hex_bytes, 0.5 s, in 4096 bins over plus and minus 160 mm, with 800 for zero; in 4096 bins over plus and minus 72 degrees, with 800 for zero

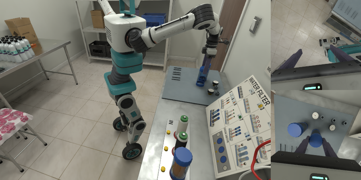R 466 490 881, -1 100 -1, -22 -1 -98, 57. L -17 257 1330, 0 100 0, 36 0 -93, 128. Base. Camera 633, -2 59 80, 100 3 0

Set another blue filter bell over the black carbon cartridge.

82EB3248E7FF7F871CA1D800800800800800800000800800800
